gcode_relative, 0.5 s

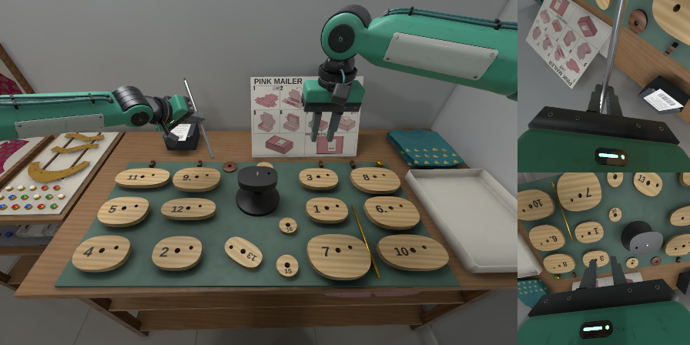R 578 -144 1092, 1 0 -100, -1 100 0, 26. L 760 189 1027, 67 -50 -54, 10 79 -60, 11. Base. Head 0 44. Camera 138 1 1398, 72 0 -70, 0 -100 0

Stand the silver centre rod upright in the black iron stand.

T2 G91 G1 X-33.5 Y-49.2 Z28.9 A0.8 B-15.3 C-14.5 S0.1
